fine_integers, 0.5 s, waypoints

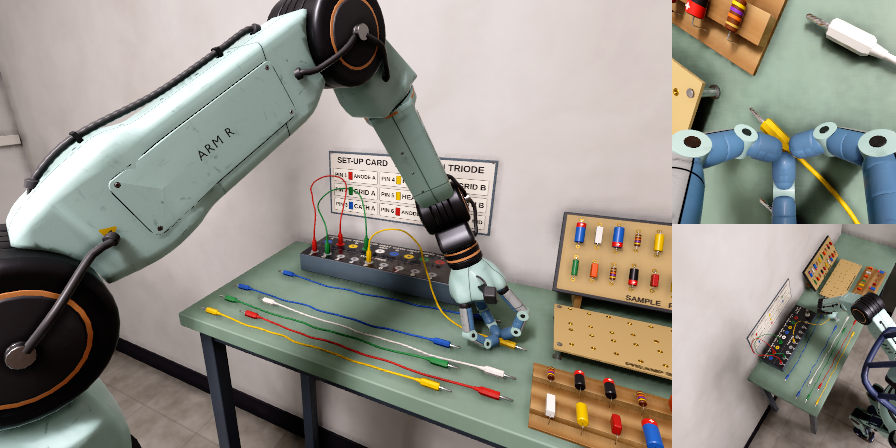R 535 -197 6, 6 -47 -88, -13 87 -47, 6, tips 0 -11 131, 11 6 133, -8 4 133. Base. Camera -66 -344 428, 71 61 -34, 64 -76 -3
53512,-19686,644,-2129,30146,-7568,574,0,-1057,13050,1149,647,13259,-771,436,13307,0,0,0

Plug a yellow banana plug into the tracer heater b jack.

53445,-19711,66,-2119,30199,-7512,0,0,-374,12639,-185,-76,12226,661,-310,12157,2,1,-1
